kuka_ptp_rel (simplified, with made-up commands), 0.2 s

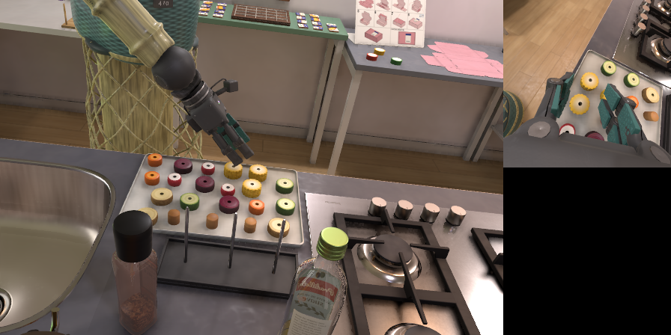R joints 121 26 34 108 -26 -8 128, 762 -8 82, 25 59 -77, 94 -34 4, 55. Torso joints 718. Base. Camera 1476 -418 592, -70 44 -56, 46 88 11

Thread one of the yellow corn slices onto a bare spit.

PTP_REL {A1 -1.30, A2 -0.68, A3 0.97, A4 -2.49, A5 -1.29, A6 -6.02, A7 -0.76}
GRIP(53.4)
